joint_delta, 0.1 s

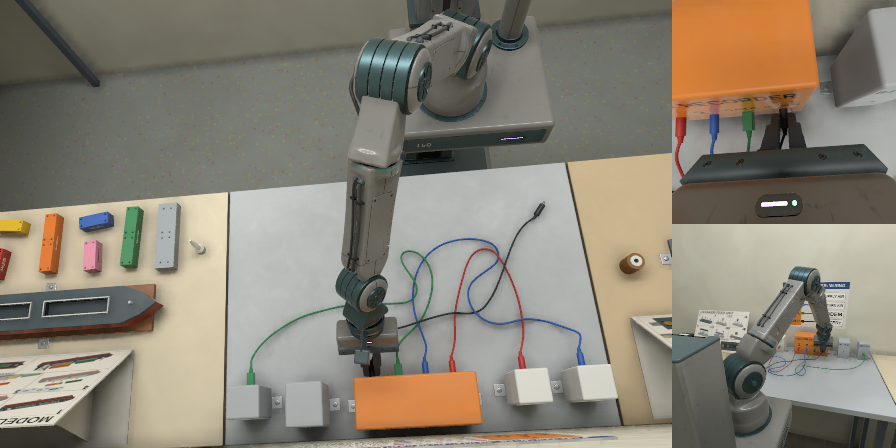R joints 33 42 12 98 26 13 130, 669 -213 54, 53 1 -85, 1 -100 -1, 10. Torso joints 530. Base. Camera 770 -170 1155, -34 -9 -94, 3 99 -10

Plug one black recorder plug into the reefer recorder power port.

R501499501502500499499518 B500500500
